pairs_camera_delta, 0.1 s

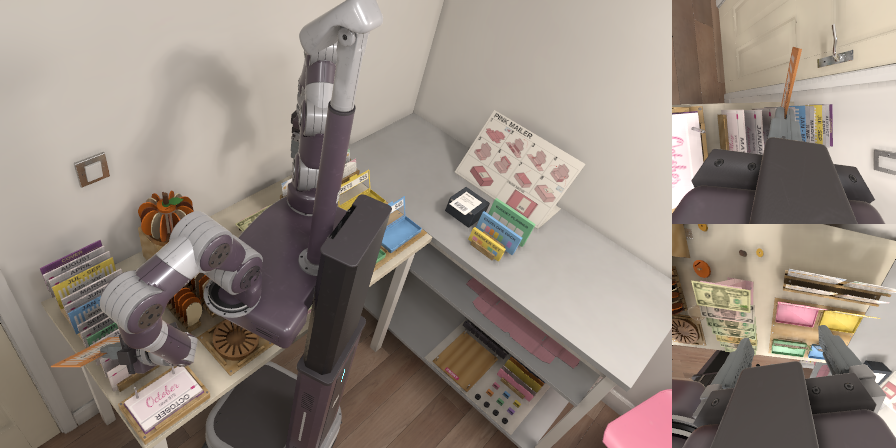R -103 -245 1710, -14 69 71, 43 -60 67, 94. L -541 302 1285, -89 12 43, -19 -97 -13, 2. Base. Camera 1434, 13 -69 -71

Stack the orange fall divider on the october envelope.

R: position x=+0 y=+0 z=+0 rotation rx=+0.0 ry=+0.1 rz=-0.1 | L: position x=+19 y=+11 z=+13 rotation rx=+7.4 ry=+1.7 rz=+5.8 grip=-2
